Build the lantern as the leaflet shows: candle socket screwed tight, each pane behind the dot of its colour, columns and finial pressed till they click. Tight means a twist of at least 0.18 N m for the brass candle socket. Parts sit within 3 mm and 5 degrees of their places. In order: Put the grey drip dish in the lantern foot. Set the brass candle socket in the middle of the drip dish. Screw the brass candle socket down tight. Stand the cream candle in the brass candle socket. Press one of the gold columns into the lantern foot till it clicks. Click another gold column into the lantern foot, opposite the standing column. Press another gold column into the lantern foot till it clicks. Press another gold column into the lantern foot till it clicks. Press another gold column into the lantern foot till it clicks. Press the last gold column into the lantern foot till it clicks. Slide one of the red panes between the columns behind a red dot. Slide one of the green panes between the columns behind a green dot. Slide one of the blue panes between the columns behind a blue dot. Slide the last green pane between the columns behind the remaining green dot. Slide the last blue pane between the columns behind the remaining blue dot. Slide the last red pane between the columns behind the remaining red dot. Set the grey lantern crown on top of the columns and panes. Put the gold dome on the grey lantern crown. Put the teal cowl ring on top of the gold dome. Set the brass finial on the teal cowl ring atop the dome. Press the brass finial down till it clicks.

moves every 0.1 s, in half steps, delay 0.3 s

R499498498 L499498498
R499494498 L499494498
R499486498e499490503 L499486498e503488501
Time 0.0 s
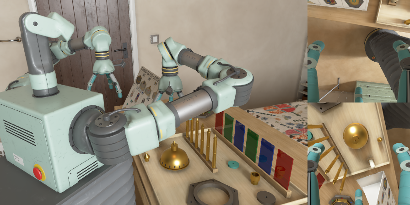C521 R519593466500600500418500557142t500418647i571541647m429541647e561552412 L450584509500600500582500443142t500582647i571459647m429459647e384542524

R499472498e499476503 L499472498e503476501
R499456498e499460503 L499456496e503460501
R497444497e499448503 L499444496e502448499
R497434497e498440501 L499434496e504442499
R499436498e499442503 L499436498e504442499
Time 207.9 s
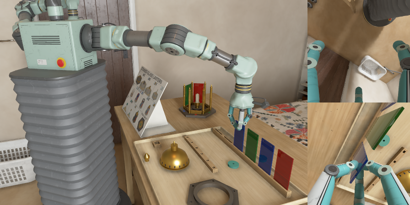C521 R589613472500600500404500471002t500491647i506506646m494506645e525525472 L382541643500600500490500401142t500582647i571459647m429459647e313494637

R497458499
R498438501
R500428508
R510430539
R523440573
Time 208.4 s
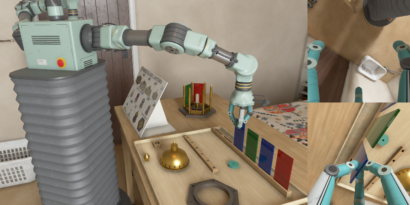C521 R589609472500600500404500471002t500491647i506506646m494506645e524522471 L382541643500600500490500401142t500582647i571459647m429459647e313494637

R535460604
R542480619e540514567
R544492627501500497500
R544496627
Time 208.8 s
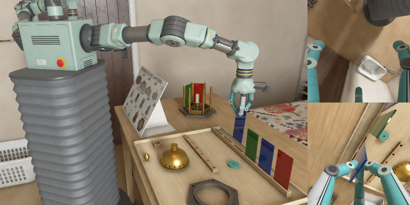C521 R592599482500600500404500472002t500491647i506506645m494506645e526518474 L382541643500600500490500401142t500582647i571459647m429459647e313494637

R542496627
R540494626
R534494628
R528496630499500498500
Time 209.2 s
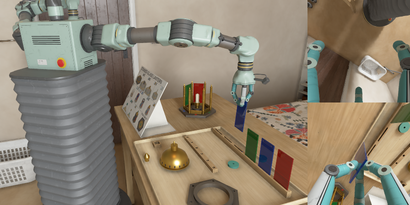C521 R600598503501600501404501471002t500491647i506506645m494506645e533522487 L382541643500600500490500401142t500582647i571459647m429459647e313494637

R519496633
R511496635501500497500
R498494635501500497500
R487494634e507512582
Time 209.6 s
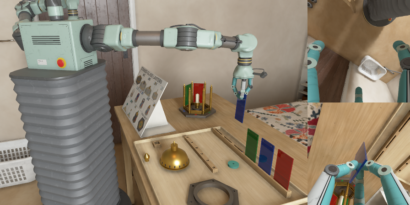C521 R606598524501600500404501472002t500491647i506506645m494506645e538529503 L382541643500600500490500401142t500582647i571459647m429459647e313494637

R474494632
R465494630501500497500
R457494629
R450496627501500497500
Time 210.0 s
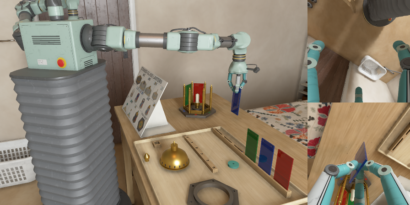C521 R606598547502600501404502472002t500491647i506506645m494506645e540532517 L382541643500600500490500401142t500582647i571459647m429459647e313494637

R447494624
R442494623
R442494623
R442496623501500497500
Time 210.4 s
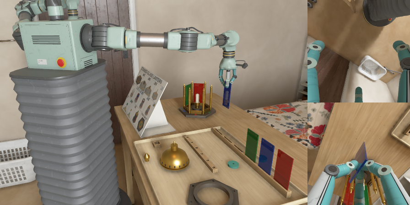C521 R599598569503600501404503472002t500491647i506506645m494506645e541533525 L382541643500600500490500401142t500582647i571459647m429459647e313494637

R446510615
R452524601
R467538567
R481542533
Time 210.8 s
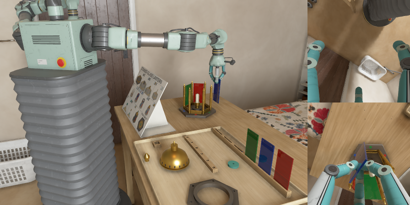C521 R591597587504600501404504472002t500491647i506506645m494506645e540534533 L382541643500600500490500401142t500582647i571459647m429459647e313494637

R494532506
hold
hold
hold
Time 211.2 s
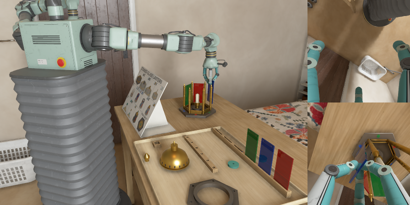C521 R586605598504600501404504472002t500491647i506506645m494506645e538538543 L382541644500600500490500401142t500582647i571459647m429459647e313494637

hold
hold
hold
R495496497
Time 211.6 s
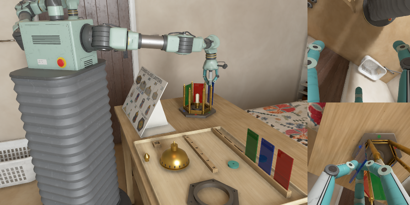C521 R586605598504600502404504472002t500491647i506506645m494506645e538538543 L382541643500600500490500401142t500582647i571459647m429459647e313494637

hold
hold
hold
R488496495499500496500
R481496493
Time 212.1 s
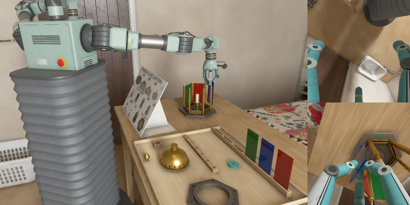C521 R586606598504600502404504472002t500491647i506506645m494506645e538538543 L382541643500600500490500401142t500582647i571459647m429459647e313494637

R474496491501500496500
R474496489
R477500493
R484502495500500500500
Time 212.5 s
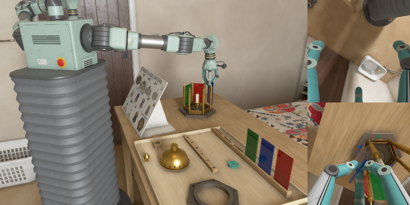C521 R585606598505600501404505472002t500491647i506506645m494506645e538538541 L382541643500600500490500401142t500582647i571459647m429459647e313494637

hold
hold
hold
R495496497
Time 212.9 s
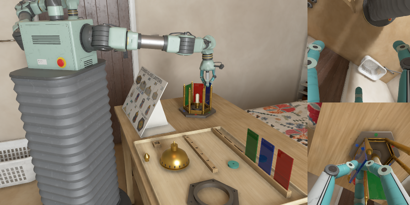C521 R582606597506600502404506472002t500491647i506506645m494506645e539539537 L382541643500600500490500401142t500582647i571459647m429459647e313494637

hold
hold
hold
R497498499
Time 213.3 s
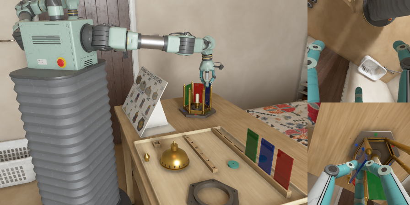C521 R581606597506600501404506472002t500491647i506506645m494506645e539539536 L382541643500600500490500401142t500582647i571459647m429459647e313494637

R499502498
R497508499
R497510499
R497514499
R497514499
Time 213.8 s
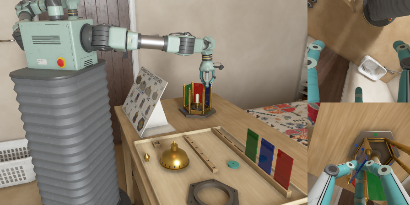C521 R581607597506600501404506472002t500491647i506506645m494506645e539539537 L382541643500600500490500401142t500582647i571459647m429459647e313494637

R497514499
R496512499
hold
hold
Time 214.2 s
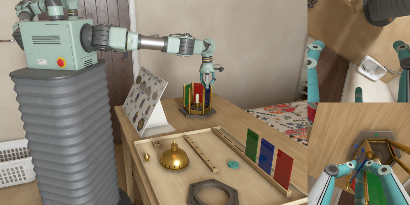C521 R581610597506600501404506472002t500491647i506506645m494506645e539540537 L382541643500600500490500401142t500582647i571459647m429459647e313494637

hold
R495498497
Rt500511494
R495496497t500507496i493494495m507494495
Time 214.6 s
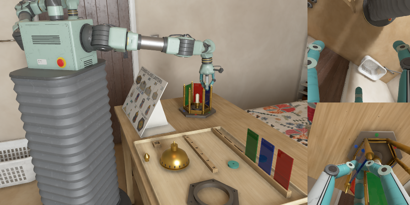C521 R581611597506600502404506472002t500491647i506506645m494506645e539541537 L382541643500600500490500401142t500582647i571459647m429459647e313494637

R495496497t500501498i500498499m500498499
Rt500496500i505501501m495501501
Rt500496500i506502501m494502501
Rt500497500i506502501m494502501
Ri503501501
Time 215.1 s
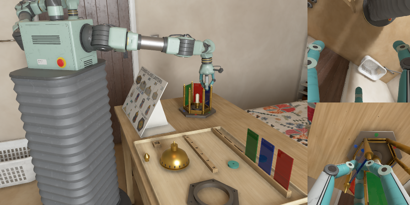C521 R581611596506600501404506472004t500489647i507506645m493506645e539541537 L382541643500600500490500401142t500582647i571459647m429459647e313494637

Rm499500500
Rt500496500i504502500m496502500
Rt500494500i505503500m495503500
hold
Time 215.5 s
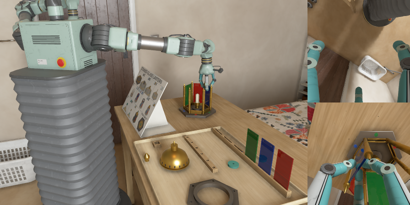C521 R581611596506600501404506472013t500485647i513507646m487507646e539541537 L382541643500600500490500401142t500582647i571459647m429459647e313494637

hold
hold
hold
hold
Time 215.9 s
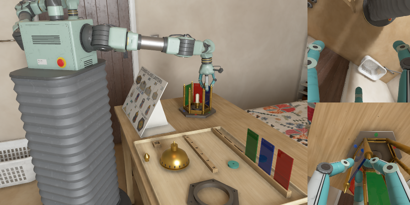C521 R581611596506600501404506472024t500480647i517510647m483510646e539541537 L382541643500600500490500401142t500582647i571459647m429459647e313494637

hold
R497478499
R497458499
R497436497
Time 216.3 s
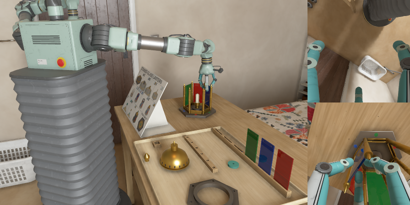C521 R581611596506600501404506472025t500479647i518510647m482510646e539541537 L382541643500600500490500401142t500582647i571459647m429459647e313494637

R496428489
R495428458500502500500
R493438423
R492460387498504501500
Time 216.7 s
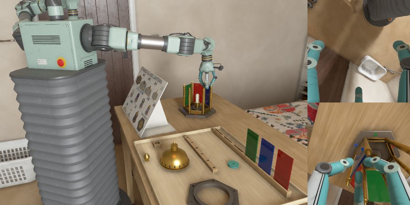C521 R581606596506600502404506472025t500479647i518510647m482510646e539539536 L382541643500600500490500401142t500582647i571459647m429459647e313494637

R490480369499504503500
R489494359
R489498359501502504500
R489498359501502504500
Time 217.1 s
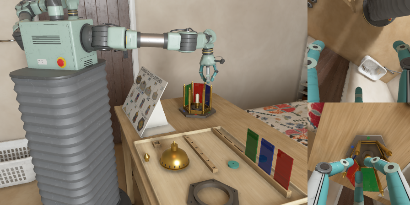C521 R580596587506600501404507473025t500479647i518510647m482510646e541533524 L382541644500600500490500401142t500582647i571459647m429459647e313494637

R489498359499504504500
R489498359
R489500359499504503500
R491500358e461466409
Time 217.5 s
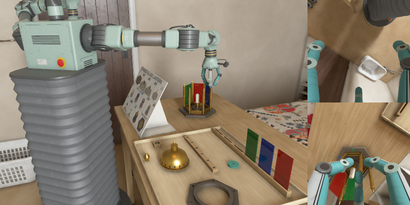C521 R579596561505600501403505474025t500479647i518510647m482510646e537526499 L382541643500600500490500401142t500582647i571459647m429459647e313494637

R491500358501504502500
R491498358
R491500358499504503500
R491498358e454476433
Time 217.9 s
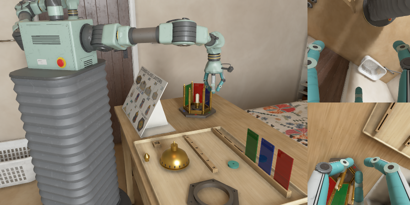C521 R578597537504600500403504476025t500479647i518510647m482510646e531519482 L382541643500600500490500401142t500582647i571459647m429459647e313494637

R492500360499504503500e453484437
R490500363e454490441
R490504369499502503500e460490452
R492510394499502503500e470498465
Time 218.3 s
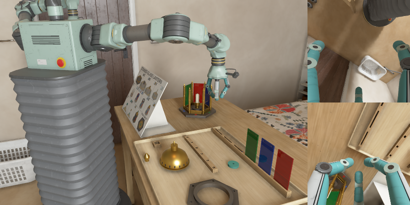C521 R577597514502600500402502478025t500479647i518510647m482510646e522515470 L382541643500600500490500401142t500582647i571459647m429459647e313494637

R494518427
R496516461
hold
hold
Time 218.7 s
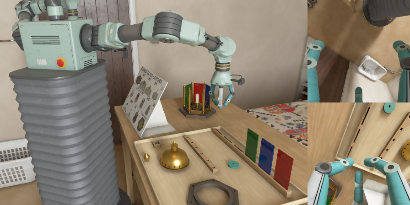C521 R575598493501600500402501480025t500479647i518510647m482510646e516514463 L382541643500600500490500401142t500582647i571459647m429459647e313494637

hold
hold
B499500500
B494496502
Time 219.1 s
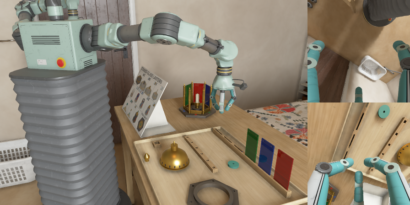C521 R575601490501600500402500480025t500479647i518510647m482510646e516515462 L382541643500600500490500401142t500582647i571459647m429459647e313494637

B484489504
B472480508
B461473510
B453467513
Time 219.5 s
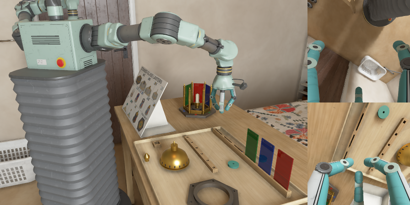C521 R576600489501600499402501479025t500479647i518510647m482510646e517515460 L382541642500600499491499400142t500582647i571459647m429459647e313494633

B447464514
B446462514
B447463514
B452466513
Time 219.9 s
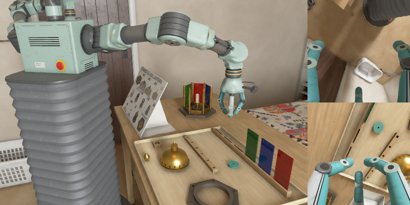C521 R582600475501600500403501477025t500479647i518510647m482510646e522515448 L384541622500600500493500400142t500582647i571459647m429459647e315494617

B459472511
B470479508
B481487505
hold
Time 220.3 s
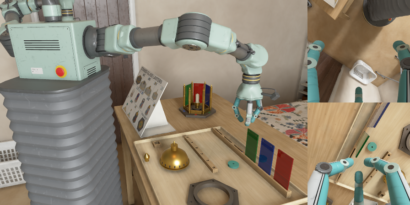C521 R592601458500600500404500473025t500479647i518510647m482510646e534515429 L389540597500600500497500400142t500582647i571459647m429459647e320494589

hold
hold
hold
hold
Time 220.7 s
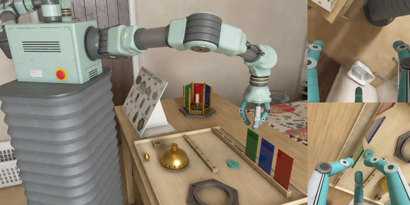C521 R595601452501600500404501472025t500479647i518510647m482510646e538514420 L390540589500600500498500400142t500582647i571459647m429459647e321494578

hold
hold
hold
hold
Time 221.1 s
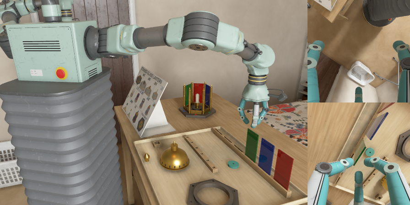C521 R595601454501600499404500472025t500479647i518510647m482510646e538515421 L390541591500600500498500400142t500582647i571459647m429459647e322494578

hold
hold
hold
R498512494
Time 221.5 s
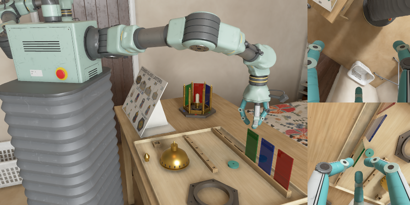C521 R595600454501600500404501472025t500479647i518510647m482510646e538515421 L390541591500600500498500400142t500582647i571459647m429459647e322494578

R498526492
R496538493501500502500
R496542495
R497544497
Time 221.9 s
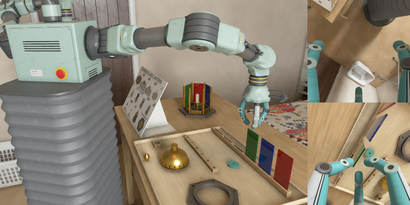C521 R595602453501600500404501472025t500479647i518510647m482510646e538515421 L390541590500600500498500400142t500582647i571459647m429459647e322494578

R497542499
R497532499
R497522499
hold
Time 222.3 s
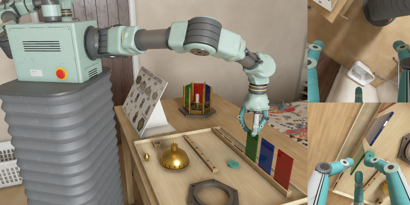C521 R595610453500600500404499472025t500479647i518510647m482510646e540519423 L390541591500600500498500400142t500582647i571459647m429459647e322494578

R497504499
hold
Rt500504500i496497500m503498500
Rt500505500i495497500m504498500
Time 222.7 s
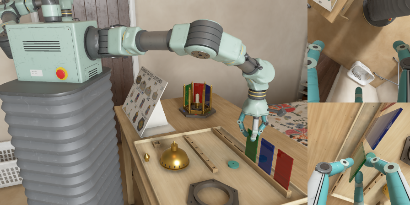C521 R595613453500600500404500472025t500479647i518510647m482510646e541520423 L390541590500600500498500400142t500582647i571459647m429459647e321494578

Rt500505500i495497500m504498500
Rt500505500i495497499m504498500
Rt500505500i495497499m504498500
Rt500505500i495497500m504497500
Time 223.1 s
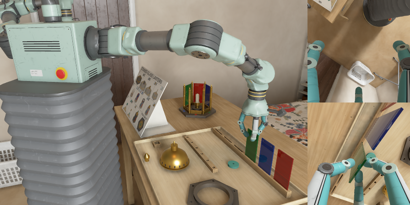C521 R595613453500600500404500472018t500483647i514508647m485509646e541520423 L390541590500600500498500400142t500582647i571459647m429459647e322494578

Rt500505500i496498500m504497500
Rt500499500i501500500m504497500
Rt500499499m505497499
Rm505497499
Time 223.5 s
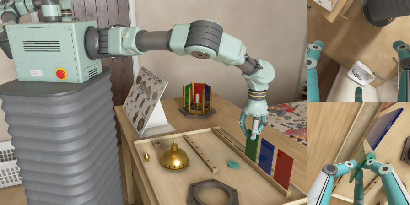C521 R595613453500600500404500472007t500489647i509506647m489506647e541520423 L390541590500600500498500400142t500582647i571459647m429459647e322494578

Rm505497500
Rt500504499i496498498m503498498
Rt500508496i491495495m508495494
Rt500512495i486492492m512492491
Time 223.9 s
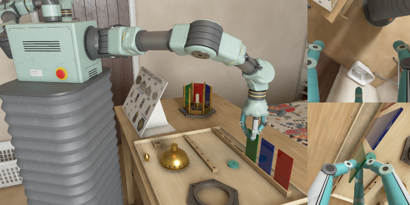C521 R595613453500600500404500472007t500487647i511506647m493505647e541520423 L390541590500600500498500400142t500582647i571459647m429459647e322494578

Rt500511495
hold
Rt500510495i490493494m511492492
hold
hold
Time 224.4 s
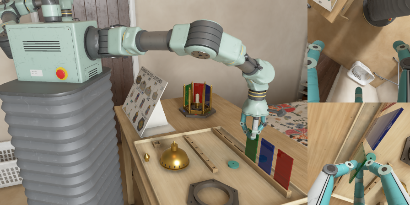C521 R595613453500600500404500472001t500489646i507504645m495504646e541520423 L390541590500600500498500400142t500582647i571459647m429459647e322494578

R497476499
R496458501
R495440512502504499500e491480490
R493438530500508500500
R490452568499518498500
R487470605499524498500
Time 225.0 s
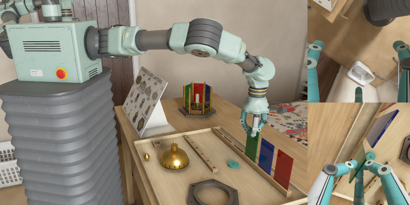C521 R595609453500600500404500472001t500489646i507504645m495504646e540518422 L390541590500600500498500400142t500582647i571459647m429459647e322494578

R482486631499530498500
R481494640500534500500e544518566
R481496640500534500500e542526568
R482496642500536500500e542534575
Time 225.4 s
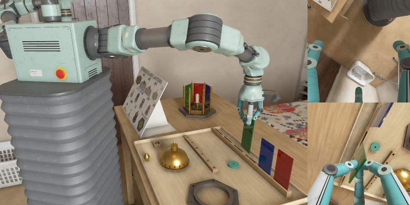C521 R594603465501600500402501481001t500489646i507504645m495504646e541516424 L390541590500600500498500400142t500582647i571459647m429459647e321494578

R481494640499534498500
R479494641499534498500
R479494641499534498500
R482494642499536498500
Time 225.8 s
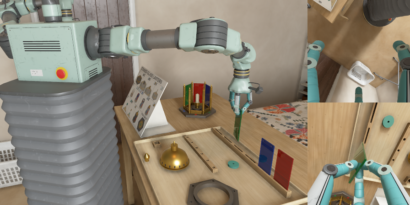C521 R591603489501600499400501501001t500489646i507504645m495504646e548519435 L390541591500600500498500400142t500582647i571459647m429459647e322494578

R482494642499536498500
R482494642499534498500
R479494641501534497500
R479494641501534497500
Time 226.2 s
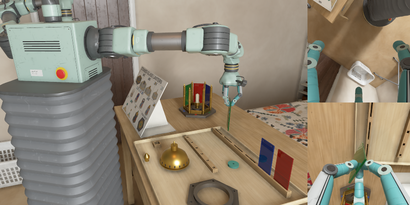C521 R588602512501600498402501521001t500489646i507504645m495504646e554524451 L390541590500600500498500400142t500582647i571459647m429459647e321494578

R481494640501534496500t499511494m510491492
R481494640499534496500
R482494642499534496500e485522647
R479496641499536498500t500510495i489493493m511492492e476514652
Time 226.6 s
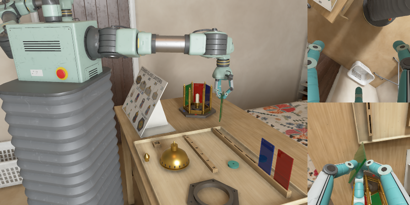C521 R585602536502600498408502540001t500489646i507504645m495504646e558530470 L390541591500600500498500400142t500582647i571459647m429459647e321494578

R481496640501534497500e465514656
R481498632501532497500e454512648
R485508599501524497500
R488520562501516497500
